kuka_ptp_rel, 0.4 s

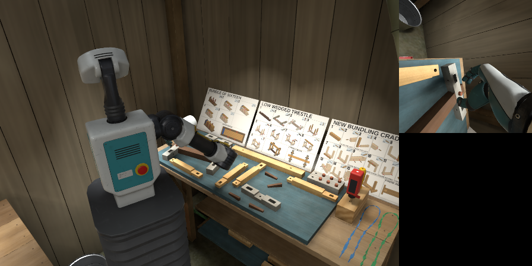R joints -7 47 119 47 -55 -46, 456 -364 119, 44 -31 -84, 56 83 -1, 44, tips 15 18 124, 24 77 125, 6 77 125, -10 40 66, -21 39 60. Torso joints 422. Base. Camera -952 123 960, 80 -37 -47, -45 -89 -7

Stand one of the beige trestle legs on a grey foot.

PTP_REL {A1 -0.58, A2 0.79, A3 0.11, A4 0.31, A5 0.85, A6 0.39}
GRIP(43.8)
SET_base({forward -6.5, left -4.3, turn_left -1.75})
